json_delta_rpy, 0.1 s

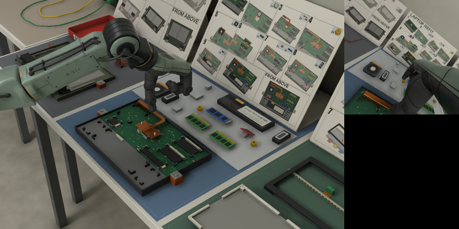R 625 39 59, 5 3 -100, 94 33 6, 58, tips 19 3 149, 19 107 150, 8 52 90, -13 49 80. Base. Camera 351 -1024 790, 21 79 -58, 96 -27 -3

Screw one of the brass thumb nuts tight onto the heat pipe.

{"arm": {"position": {"x": 3.5, "y": 0.1, "z": 0.2}, "grip": 0.39, "thumb": {"thumb_x": 0.0, "thumb_y": 3.0, "thumb_z": -2.5}, "index": {"index_x": 0.0, "index_y": -3.3, "index_z": -5.6}}}
